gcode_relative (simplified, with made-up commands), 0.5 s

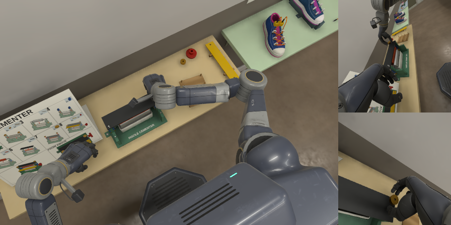R 502 -99 1000, 1 2 -100, 99 -17 1, 36, tips 15 21 124, 24 72 125, 6 73 125, -10 40 65, -22 40 57. L 362 221 1040, 0 0 -100, -51 86 0, 34, tips 15 -22 125, 21 -71 126, 4 -71 126, -12 -72 122, -27 -74 109. Base. Camera 140 46 1908, 26 -18 -95, -49 -87 2

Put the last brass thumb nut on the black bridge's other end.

T1 G91 G1 X5.8 Y-14.3 Z26.8 A-1.3 B0.4 C-1.6 S36.3
T1 M100 (little) 0.7 -1.1 2.1
T2 G91 G1 X23.6 Y26.1 Z-6.8
